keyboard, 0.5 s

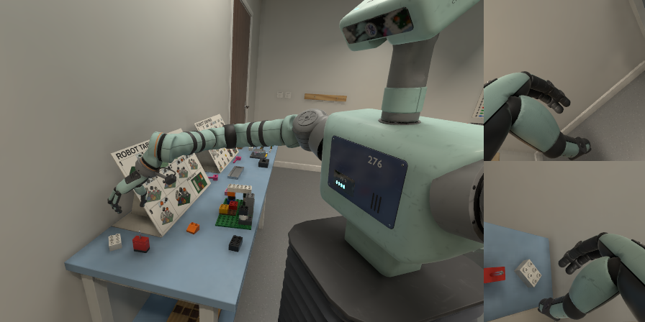R -301 350 558, -12 97 23, -86 1 -51, 46, tips 13 10 104, 18 68 105, 3 69 105. L 16 349 -32, 0 100 0, 99 0 -16, 46, tips 13 -10 104, 17 -68 105, 3 -68 105. Base. Camera 483, 2 33 94, 100 -5 0

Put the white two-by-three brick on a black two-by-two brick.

R> a45 f62 s10
